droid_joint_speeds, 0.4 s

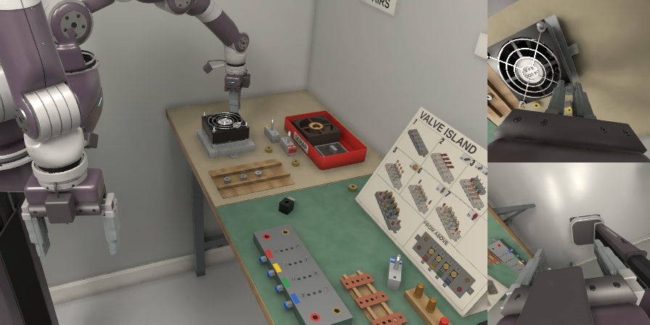R joints 45 8 11 144 1 16 41, 218 -343 300, 0 0 -100, -100 -6 0, 94. L joints 41 64 35 36 0 45 -53, 445 525 100, 0 0 -100, 21 98 0, 19. Torso joints 914. Base. Camera 452 -876 799, 2 84 -55, 100 0 2

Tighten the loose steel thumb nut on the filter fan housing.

[0.00, 0.00, 0.00, 0.00, 0.00, 0.00, -0.01, 0.00, 0.00, -0.02, -0.01, 0.06, 0.01, -0.04, -2.25, 1.00, 0.000, 0.000, 0.000, 0.000]
